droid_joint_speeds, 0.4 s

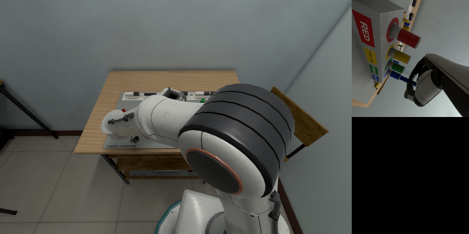R joints -66 18 115 -112 118 15, 433 222 958, 21 -96 -21, 98 20 3, 0, tips 24 52 154, 26 81 156, 9 63 95, -14 58 86, -31 57 78. Torso joints 374. Camera 14 178 1435, 61 16 -78, 26 -97 0

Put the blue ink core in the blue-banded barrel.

[0.01, 0.05, -0.01, -0.01, 0.01, 0.05, 1.00, 0.000, 0.000, 0.000, 0.000, 0.000, 0.000, 0.000, 0.000, 0.000, 0.000, 0.000, 0.000, 0.000, 0.000, 0.000, 0.000]
